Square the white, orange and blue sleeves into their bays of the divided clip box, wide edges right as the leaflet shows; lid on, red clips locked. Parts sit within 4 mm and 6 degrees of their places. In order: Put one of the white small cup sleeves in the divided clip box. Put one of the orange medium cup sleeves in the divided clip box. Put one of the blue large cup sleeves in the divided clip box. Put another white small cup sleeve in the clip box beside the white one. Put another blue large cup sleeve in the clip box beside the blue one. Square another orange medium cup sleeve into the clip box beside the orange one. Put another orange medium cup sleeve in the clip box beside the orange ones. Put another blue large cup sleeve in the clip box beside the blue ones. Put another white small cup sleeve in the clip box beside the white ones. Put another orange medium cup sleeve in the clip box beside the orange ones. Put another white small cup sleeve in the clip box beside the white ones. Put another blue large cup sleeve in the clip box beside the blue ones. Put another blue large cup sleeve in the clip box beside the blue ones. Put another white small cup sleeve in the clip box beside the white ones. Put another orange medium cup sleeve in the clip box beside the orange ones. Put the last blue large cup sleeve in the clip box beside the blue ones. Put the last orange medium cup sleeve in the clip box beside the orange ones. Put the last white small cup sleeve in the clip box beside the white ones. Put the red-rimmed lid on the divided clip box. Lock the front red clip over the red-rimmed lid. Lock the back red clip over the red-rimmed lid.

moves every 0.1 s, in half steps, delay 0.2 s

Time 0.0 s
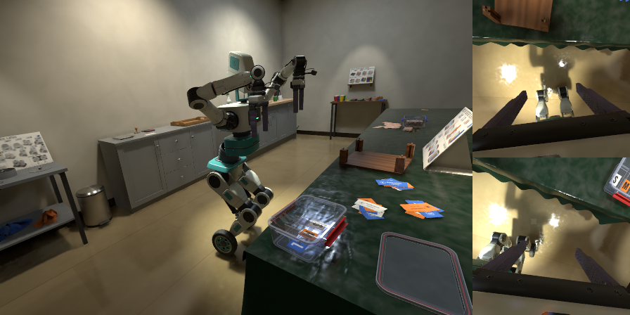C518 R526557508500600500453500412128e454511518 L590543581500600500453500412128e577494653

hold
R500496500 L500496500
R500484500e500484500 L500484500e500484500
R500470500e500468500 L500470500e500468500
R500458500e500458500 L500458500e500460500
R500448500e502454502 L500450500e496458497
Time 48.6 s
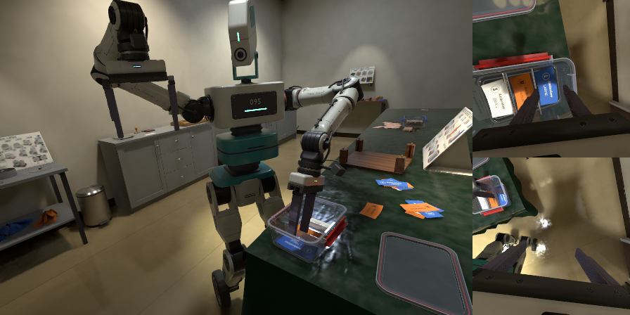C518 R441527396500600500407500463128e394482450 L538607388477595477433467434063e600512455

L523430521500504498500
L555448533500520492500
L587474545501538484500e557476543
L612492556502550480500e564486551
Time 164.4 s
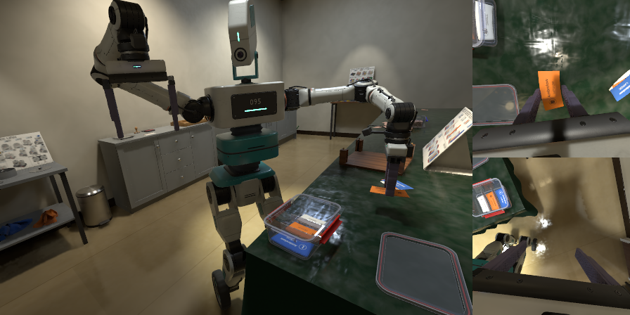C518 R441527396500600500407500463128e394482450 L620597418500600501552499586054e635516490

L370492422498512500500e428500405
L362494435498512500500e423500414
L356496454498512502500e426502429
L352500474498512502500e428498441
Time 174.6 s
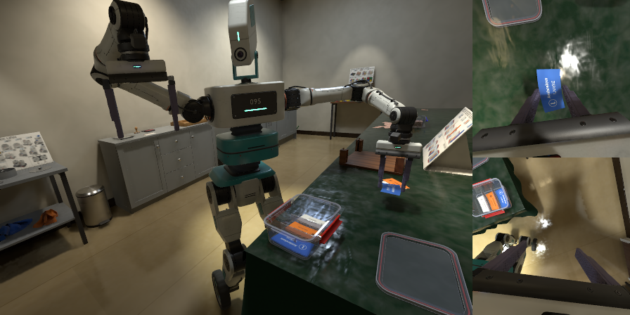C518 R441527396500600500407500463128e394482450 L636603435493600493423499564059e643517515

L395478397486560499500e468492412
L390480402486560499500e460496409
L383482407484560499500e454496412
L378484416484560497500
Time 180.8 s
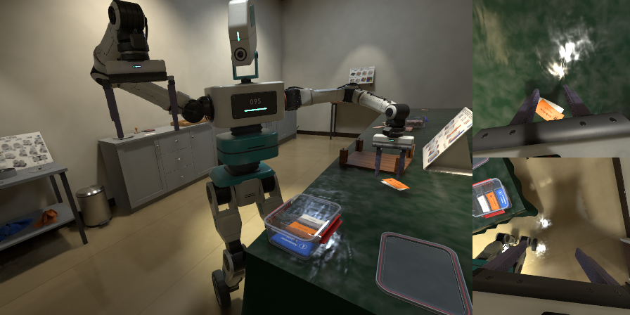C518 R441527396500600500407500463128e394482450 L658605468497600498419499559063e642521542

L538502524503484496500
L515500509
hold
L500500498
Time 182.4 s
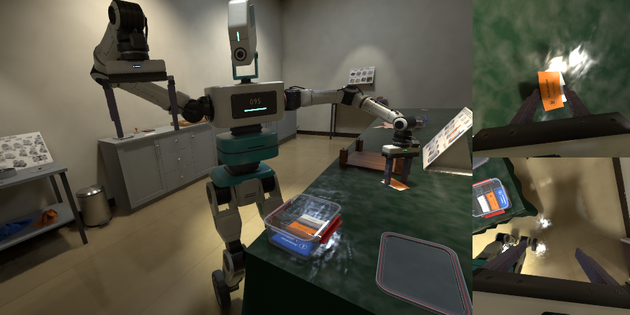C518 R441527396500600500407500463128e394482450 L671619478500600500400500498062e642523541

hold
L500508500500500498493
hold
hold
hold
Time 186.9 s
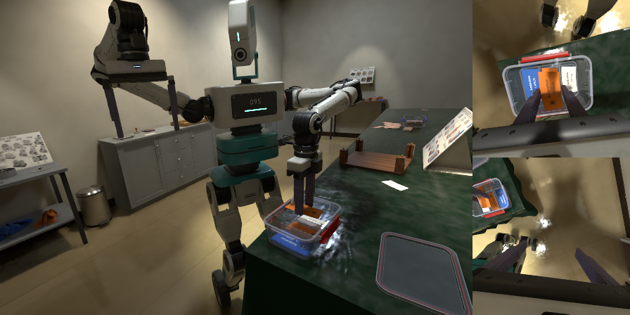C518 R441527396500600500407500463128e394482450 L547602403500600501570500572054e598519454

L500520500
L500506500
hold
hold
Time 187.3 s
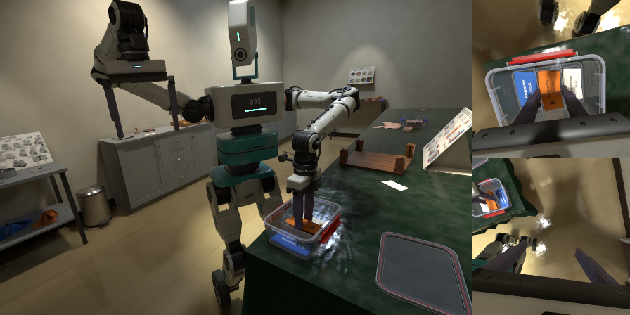C518 R441527396500600500407500463128e394482450 L547611403500600500570500572055e598522454

hold
hold
L500500500500500500510
L500500500500500500503
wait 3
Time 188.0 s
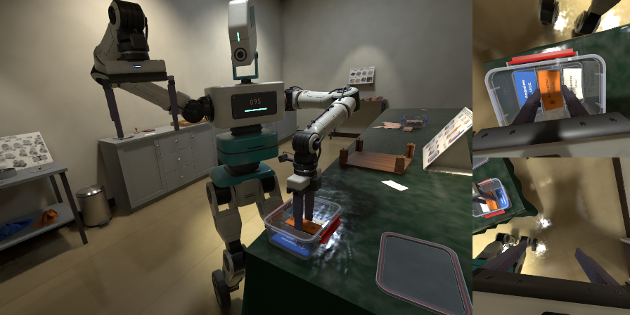C518 R441527396500600500407500463128e394482450 L547611403500600500570500572065e598522454

hold
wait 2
L500480500
L500458500
L500436500
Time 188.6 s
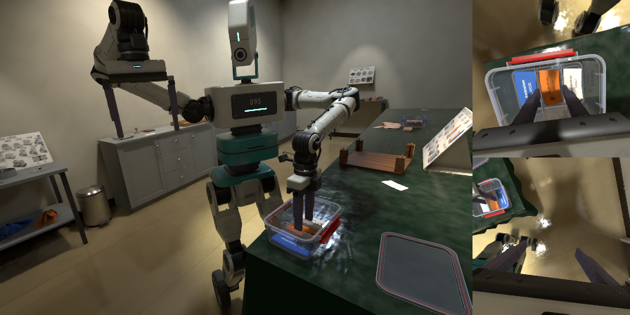C518 R441527396500600500407500463128e394482450 L547611403500600500570500572058e598522454

L507428505500496500506
L542448524500482500500e542462524
L580478548500466500500e573472544
L606496563500454500500e595484567
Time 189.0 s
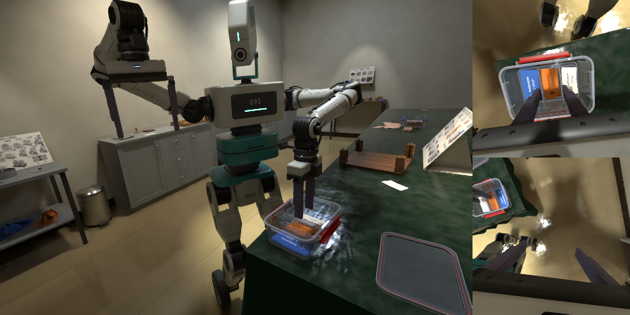C518 R441527396500600500407500463128e394482450 L548597404500600499568501574058e603513457

L619504569502448500500e598490582
L623506572502446500500e591492591
L622510574502446500500
L622512574502446498500
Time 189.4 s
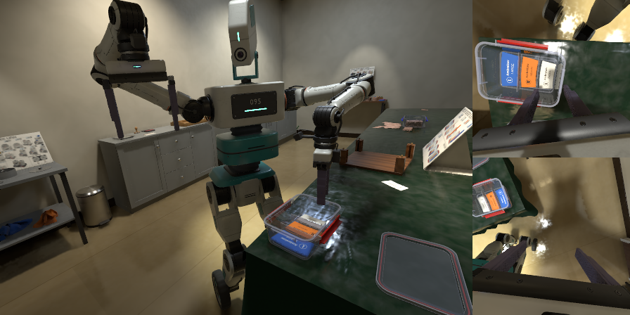C518 R441527396500600500407500463128e394482450 L572596418500600499538501593064e624510475

L622514574502446498500
L622514574502446500500e552510614
L622514574502446500500e540508613
L623514572502446498500e528514609
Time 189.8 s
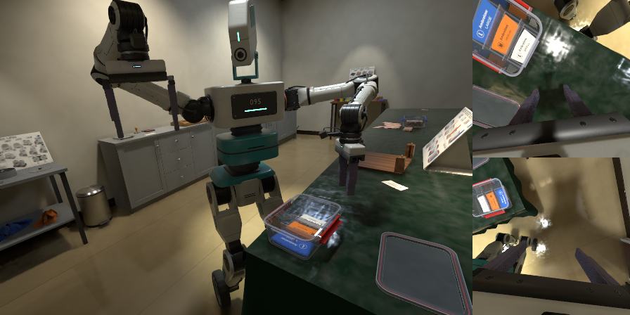C518 R441527396500600500407500463128e394482450 L595598432500600499502501600064e636512493

L621516572502448498500e518516607
L621516572502448498500
L621514572502446498500
L620516574502446498500
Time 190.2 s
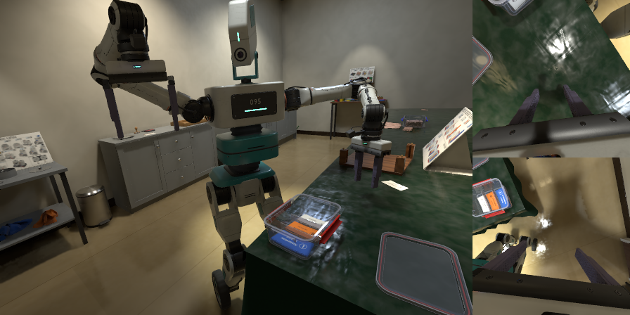C518 R441527396500600500407500463128e394482450 L622601448500600499462500593064e643515518

L620514574500448498500
L621512572500448498500
L617512569500448500500
L595510557500458500500
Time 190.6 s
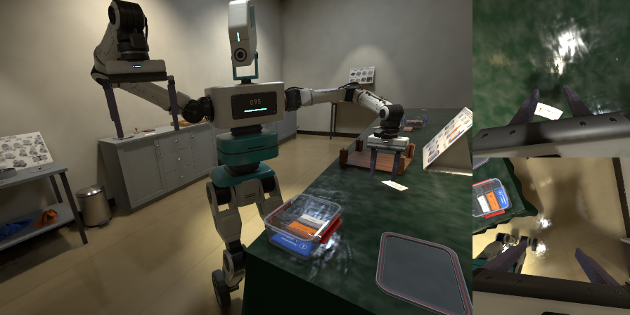C518 R441527396500600500407500463128e394482450 L652604466500600500425500566064e642521541

L568504539500470498500
L537500519501484496500
hold
L502500500
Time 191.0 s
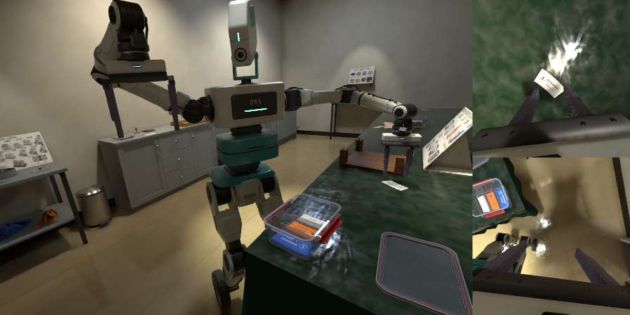C518 R442527396500600500407500463128e394482450 L670606477499600499410499543064e641522545

hold
hold
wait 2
L493518493500472500495
L488534486500444502500
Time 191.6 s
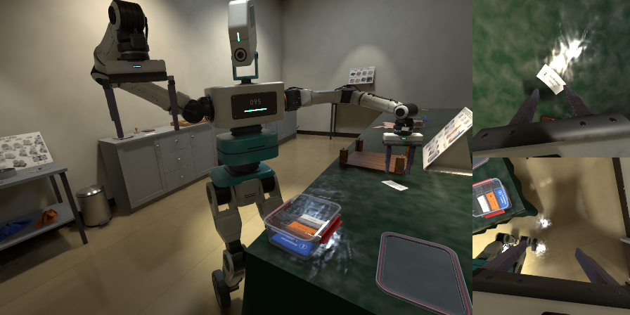C518 R441527396500600500407500463128e394482450 L671606478500600500409501541064e641522545

L488544486500432502500e506496479
L492544490500430500500e506496477
L495534495500446500500e505500485
L498524498500466500500e504504491
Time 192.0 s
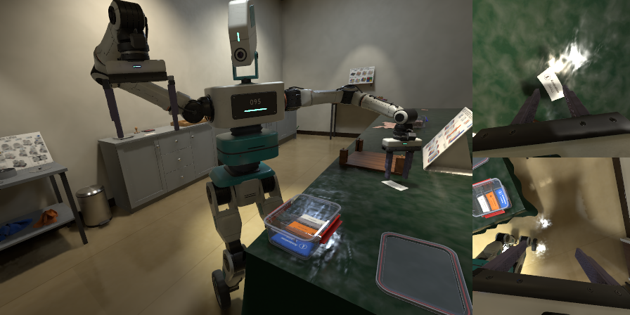C518 R441527396500600500407500463128e394482450 L669614475500600500400500501059e642521540

L500518498500482500500e501502494
L500516500e501500494
L500510502
hold
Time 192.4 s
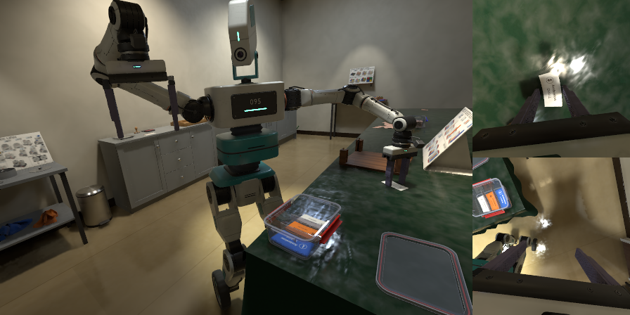C518 R441527396500600500407500463128e394482450 L669619475500600500402500478059e643522538

hold
hold
L500508502500502500492
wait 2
L500508502
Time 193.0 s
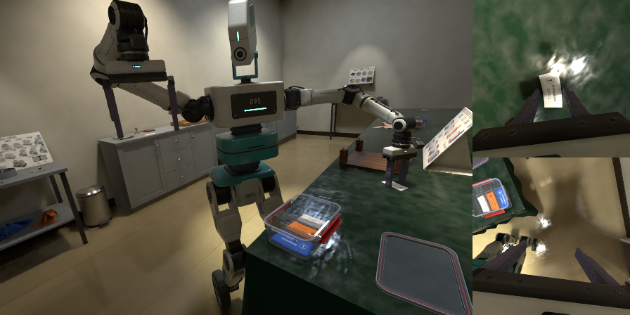C518 R441527396500600500407500463128e394482450 L669619475500600500402500478058e643522539

L500508502500500500495
hold
hold
hold
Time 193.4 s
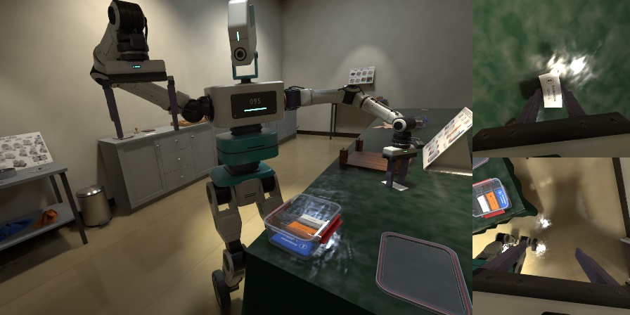C518 R441527396500600500407500463128e394482450 L669619475500600500402500478050e643522538

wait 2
L502494502500502500490
L494480499500500500500
L460466476503494496500
L419460454507488493500
L394458439510486492500
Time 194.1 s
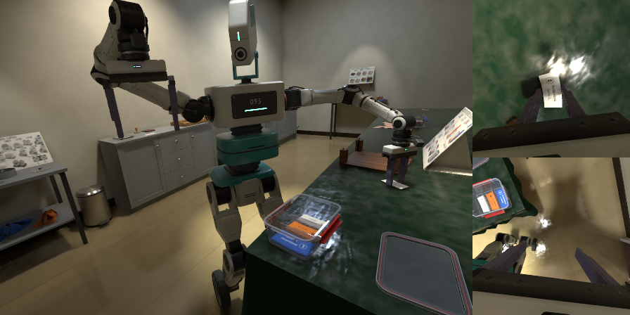C518 R442527396500600500407500463128e394482450 L667616474500600500403500477050e642522540

L381462432510482492500e506478426
L377466430508482491500e504470405
L377466432508482491500e496472391
L375470431508480491500e485474377
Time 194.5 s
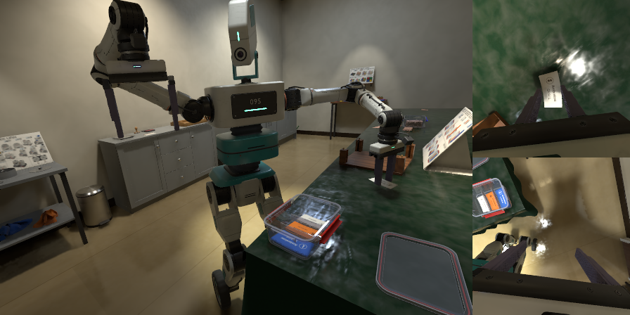C518 R441527396500600500407500463128e394482450 L640606458509599508407511465049e644517524

L373474431508480491500e470474366
L373474429506482491500e455478363
L373476429506482489500e439484362
L373478429506482489500e420484365
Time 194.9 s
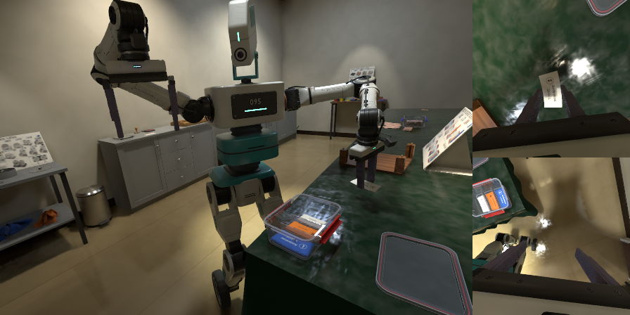C518 R441527396500600500407500463128e394482450 L616601445514598514413519454049e640513503

L373478427504482489500
L373480427504484489500
L371484429504484489500
L371490429504484489500e361512406
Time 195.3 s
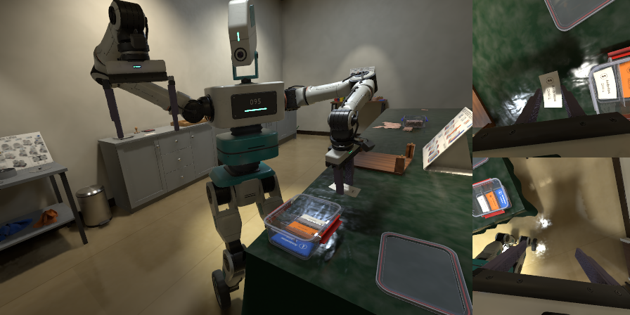C518 R441527395500600500407500463128e394482450 L588596429521595522423530444049e623509473

L377494430502484488500e355516426
L401500444500488490500e372520447
L428506460500492492500
L464506477
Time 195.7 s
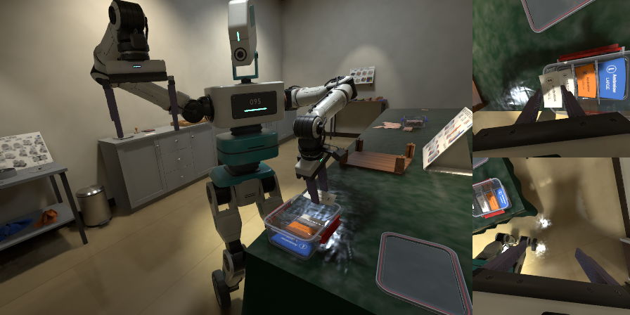C518 R441527395500600500407500463128e394482450 L561593414527592529433539436049e593512452

hold
L503500496
L502500498500500500500
L500500500
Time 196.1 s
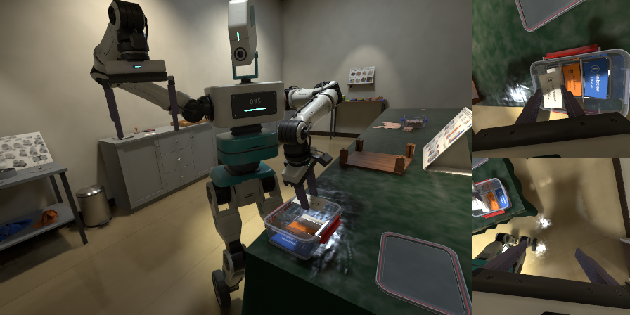C518 R442527396500600500407500463128e394482450 L554594410528591529436540435049e579515448

hold
hold
hold
L512538510500500500506
L525570521
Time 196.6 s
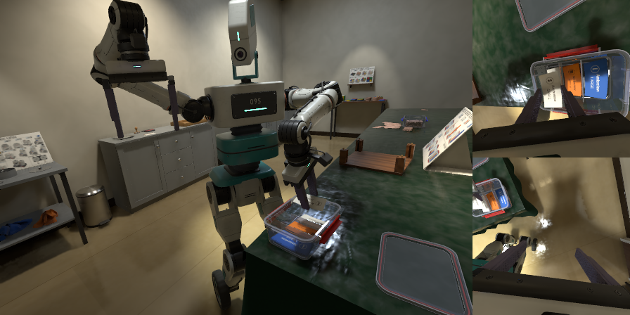C518 R441527396500600500407500463128e394482450 L554594410528591529436541435049e579516448

L523566521
L512540512
L505520507
hold
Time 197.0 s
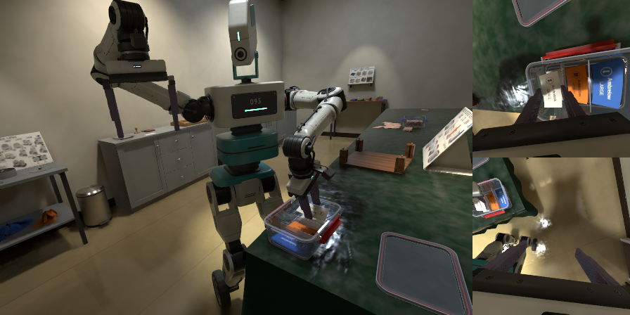C518 R442527396500600500407500463128e394482450 L558607414529591529436541435050e584522449

hold
hold
L500498500500500500510
L500500500500500500503
L500500500
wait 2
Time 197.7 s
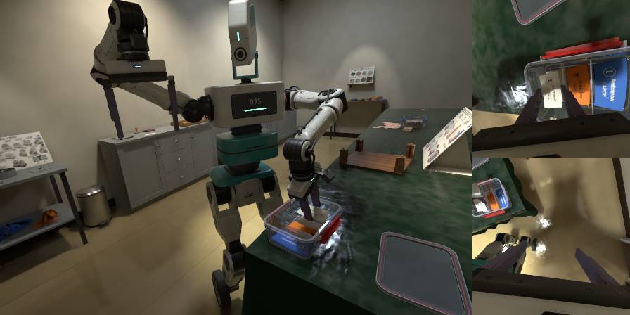C518 R441527396500600500407500463128e394482450 L558607414529591529436541435053e584522449

hold
hold
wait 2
L495482495
L488462488e484476497
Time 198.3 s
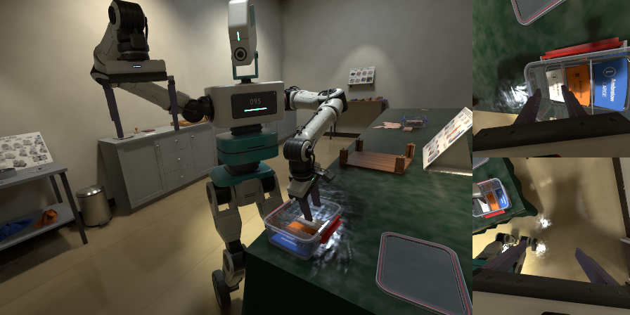C518 R441527396500600500407500463128e394482450 L558607414529591529436541435053e584522449

L481442480
L488434479500502502500
L537454489499510508500
L591482501497520516500
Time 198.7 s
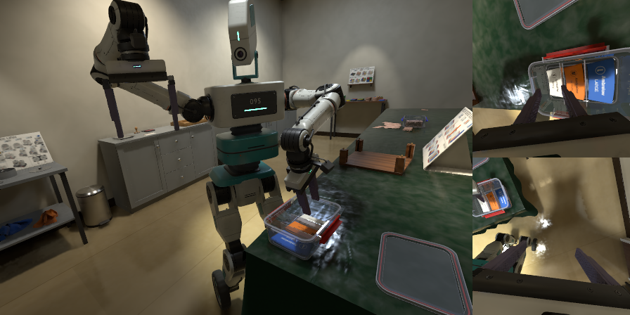C518 R441527396500600500407500463128e394482450 L555598411528591529436540435053e581518449

L627500508494528521500e629476549
L639504510494532521500
L642506511494534521500
L643510509492534521500
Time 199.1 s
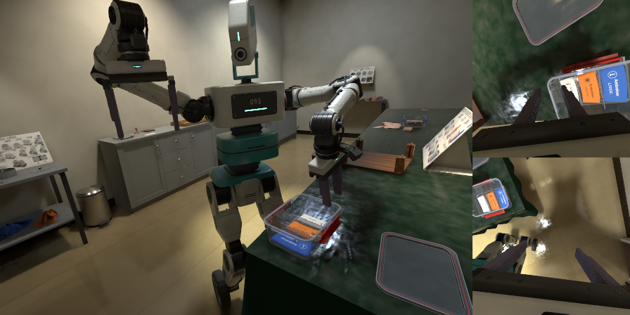C518 R442527396500600500407500463128e394482450 L576594411521595521421529446053e599512455

L643514509490534519500e590508582
L643516509491534517500e574512581
L641520510489534516500e561518575
L637524510487532514500e548524566
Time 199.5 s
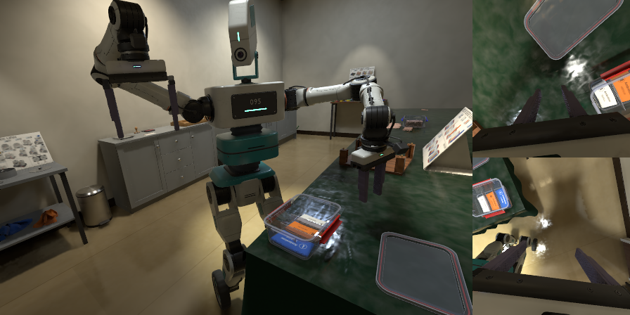C518 R441527396500600500407500463128e394482450 L611597413509599509405511470053e627514477

L611524507490528510500e530522546
L578520505493520507500e517518530
L540512504495510503500e508508512
L512504500498504500500e503502507
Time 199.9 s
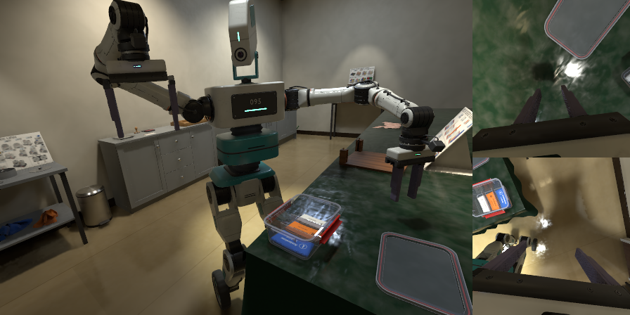C518 R442527396500600500407500463128e394482450 L634601415501600501401501488053e634518487

hold
hold
B500500499
B500500491
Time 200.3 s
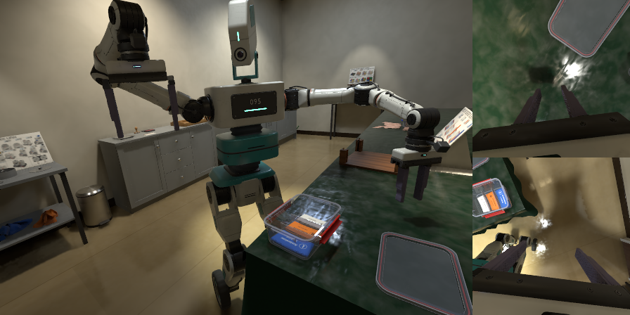C518 R441527396500600500407500463128e394482450 L637602415500600500400500491053e635519489

B500500476
R498500500 B500500460
R496500501 L496498497 B500500447
B500500439
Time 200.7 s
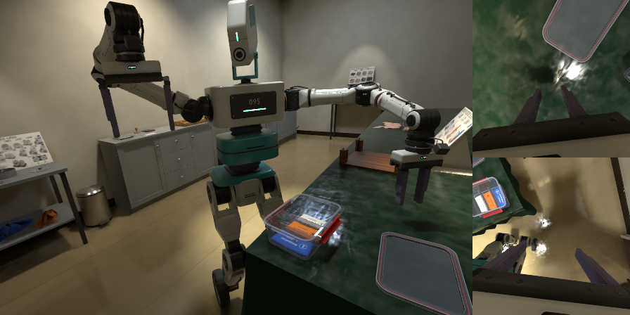C518 R434527400500600500405500470128e390482458 L630603407500600500400500498053e633519480

B500500434
B500500435
B500500440
B500500450
